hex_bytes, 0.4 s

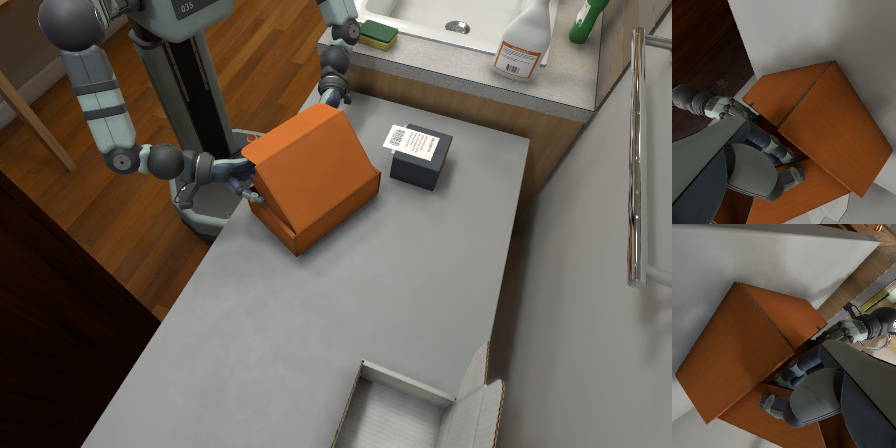R -141 674 500, 78 20 -59, 54 24 80, 3, tips 14 25 104, 17 40 104, 4 39 103, -10 46 101. L 13 672 648, 53 19 -83, 84 -23 49, 0, tips 13 -29 104, 17 -39 104, 4 -38 104, -10 -44 100. Base. Camera 773, 0 84 54, 100 0 0

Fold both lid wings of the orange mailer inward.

800800800800800800AF97E978A8088018B180B8008C581A7F386F810800800800800800800FFF800800800800800800800800800800800800800800800
